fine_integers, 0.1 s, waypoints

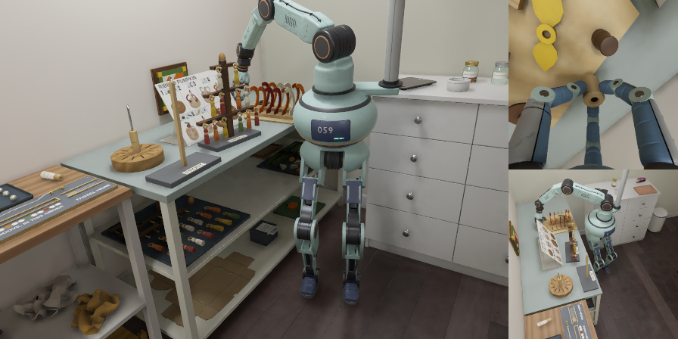R -455 -541 835, -5 -25 -97, -20 -95 25, 22, tips 0 -18 146, 15 8 146, -19 10 146. Base. Camera 1442 134 1283, -87 -28 -40, -28 96 -7
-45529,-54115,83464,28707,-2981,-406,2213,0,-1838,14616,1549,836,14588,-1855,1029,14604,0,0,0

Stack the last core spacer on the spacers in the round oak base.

-45529,-54115,83864,28707,-2979,-403,845,0,-623,14059,62,53,13723,-250,190,13776,0,0,7
